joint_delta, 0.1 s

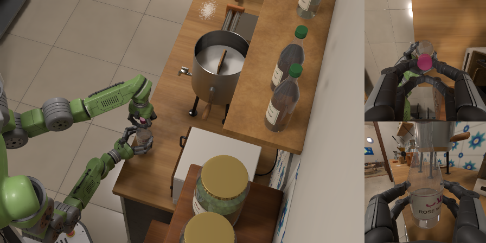R joints -44 5 14 51 51 38 25, 592 131 65, 96 27 -5, 27 -96 0, 59, tips 18 -37 146, 18 38 146, -18 39 146, -18 -37 146. L joints -9 10 78 17 130 134 -88, 578 117 199, 0 0 -100, 68 -74 0, 21, tips 19 18 146, 18 -20 146, -18 -5 141, -18 5 141. Torso joints 830. Camera 193 -846 1946, 26 44 -86, 89 -46 4

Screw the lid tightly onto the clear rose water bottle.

R500501499500498500503485t500538486i500448477m500447477r500551478 L507485512502498504264485t500466481i500551464m500531478r500469477
